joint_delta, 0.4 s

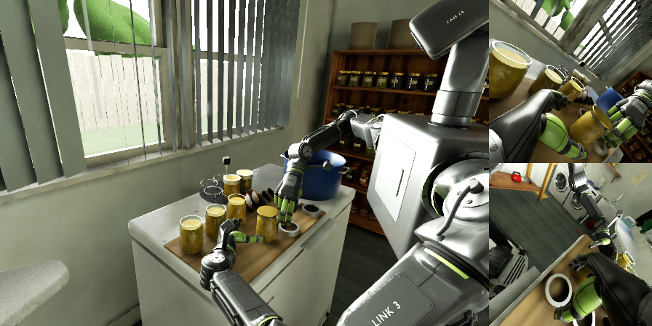R joints 69 84 -92 132 95 -42 -37, 296 -225 68, 0 0 -100, 25 97 0, 84, tips 15 -3 124, 23 96 125, 6 96 125, -10 40 66, -21 39 59. L joints 39 21 -61 77 126 -44 -6, 416 -103 70, -60 -77 -21, -79 61 0, 90, tips 15 6 124, 21 -99 126, 4 -100 125, -12 -100 122, -28 -100 105. Torso joints 459. Base. Camera 309 562 527, 18 -92 -34, -98 -20 4

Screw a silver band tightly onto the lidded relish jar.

R494498497498494507499499t500500500i500500501m500500500r500500500l500501499 L497497495509493512507499t500499500i500500500m500501500r500499499l500501501 B500500500
